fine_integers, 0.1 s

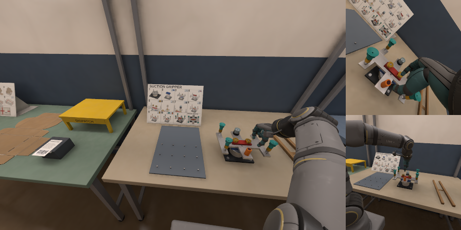R 413 -157 188, 0 0 -100, 100 2 0, 19, tips 13 17 104, 13 61 105, 6 37 62. Base. Camera 27 168 563, 82 9 -57, 11 -99 0
41272,-15736,18777,-21980,-22420,-71,1929,1305,1713,10448,1276,6121,10499,565,3684,6194,0,0,0

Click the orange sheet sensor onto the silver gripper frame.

36491,-15795,21070,-21960,-22422,-61,1917,1307,1722,10449,1270,6169,10500,566,3659,6140,-1,-6,-4
